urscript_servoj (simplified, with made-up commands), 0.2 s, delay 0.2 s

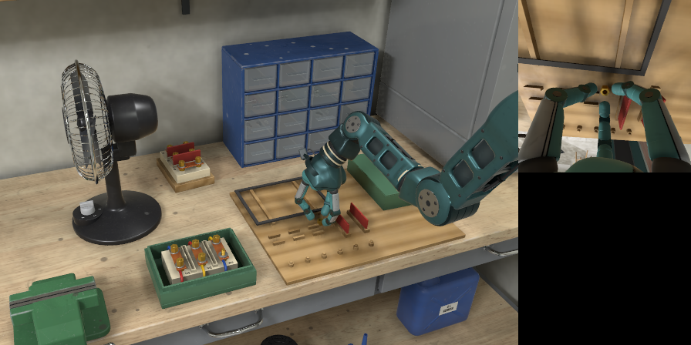R joints 28 21 80 35 -81 119, 508 -156 36, 0 0 -100, -84 -55 0, 27, tips 0 -22 152, 19 11 152, -19 11 152. Torso joints 824. Base. Camera 12 836 833, 48 -70 -53, -82 -57 2
servoj([0.4852, 0.3601, 1.4004, 0.6045, -1.4052, 2.0855])
rq_move(208)
set_thumb([0.000, -0.022, 0.152])
set_index([0.019, 0.011, 0.152])
set_middle([-0.019, 0.011, 0.152])
set_torso([0.824])
set_base([0.000, 0.000, 0.0000])

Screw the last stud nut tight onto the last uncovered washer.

servoj([0.4854, 0.3577, 1.3587, 0.6094, -1.3688, 2.0593])
rq_move(207)
set_index([0.019, 0.011, 0.153])
set_middle([-0.020, 0.011, 0.152])
set_base([0.000, 0.000, 0.0002])
